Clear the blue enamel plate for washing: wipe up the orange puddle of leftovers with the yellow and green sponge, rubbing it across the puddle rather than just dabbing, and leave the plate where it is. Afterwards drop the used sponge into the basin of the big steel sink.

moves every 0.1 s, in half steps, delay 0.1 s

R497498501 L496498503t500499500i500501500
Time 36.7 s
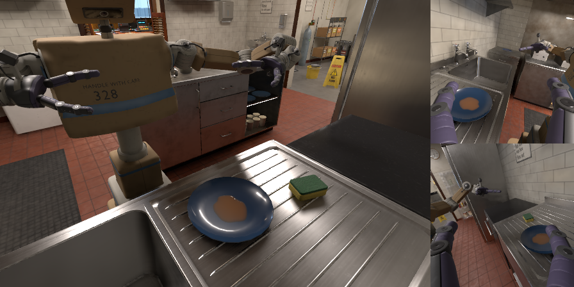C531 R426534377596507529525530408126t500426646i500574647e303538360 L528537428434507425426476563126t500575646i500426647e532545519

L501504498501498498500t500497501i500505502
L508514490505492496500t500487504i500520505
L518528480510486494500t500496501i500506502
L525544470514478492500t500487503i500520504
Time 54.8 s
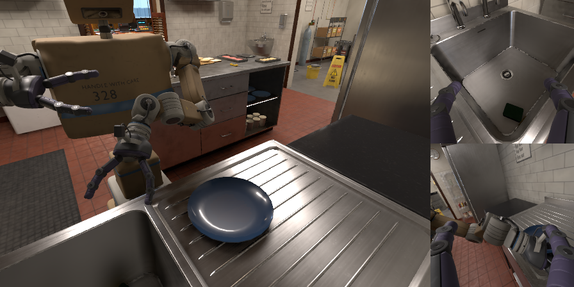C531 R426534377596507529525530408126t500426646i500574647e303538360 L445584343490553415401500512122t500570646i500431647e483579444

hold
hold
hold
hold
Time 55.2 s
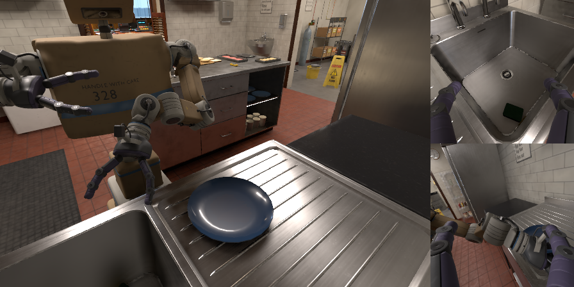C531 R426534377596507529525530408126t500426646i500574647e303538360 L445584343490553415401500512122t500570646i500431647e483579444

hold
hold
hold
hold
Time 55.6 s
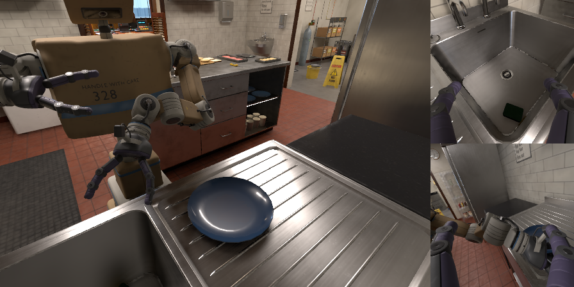C531 R426534377596507529525530408126t500426646i500574647e303538360 L445584343490553415401500512122t500570646i500431647e483579444

done
